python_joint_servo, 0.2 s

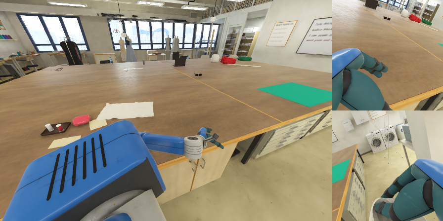R joints 53 36 -3 116 25 -97 100, 650 -185 1252, 65 59 -48, 67 -74 0, 0, tips 17 41 124, 17 55 125, 6 45 63. L joints 11 61 -26 133 -3 -75 143, 562 272 969, 78 -38 -50, -44 -90 0, 96, tips 15 12 123, 21 -106 124, 4 -106 125. Torso joints 597. Base. Head 55 32. Camera 105 74 1409, 48 70 -53, 82 -57 0
right.servo_j([0.925, 0.635, -0.061, 2.032, 0.442, -1.691, 1.742])
right.gripper.move(0.000)
right.move_thumb(0.017, 0.041, 0.124)
right.move_index(0.017, 0.055, 0.125)
right.move_middle(0.006, 0.045, 0.063)
left.servo_j([0.187, 1.060, -0.462, 2.328, -0.049, -1.303, 2.498])
left.gripper.move(0.096)
left.move_thumb(0.015, 0.012, 0.123)
left.move_index(0.021, -0.106, 0.124)
left.move_middle(0.004, -0.106, 0.125)
torso.move(0.597)
base.move(0.000, 0.000, 0.000)
head.move(0.961, 0.559)

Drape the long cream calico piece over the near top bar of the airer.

right.servo_j([0.925, 0.636, -0.059, 2.036, 0.443, -1.693, 1.743])
right.move_thumb(0.016, 0.053, 0.119)
right.move_index(0.019, 0.040, 0.119)
left.servo_j([0.185, 1.061, -0.461, 2.332, -0.050, -1.305, 2.499])
base.move(0.061, 0.000, 0.010)
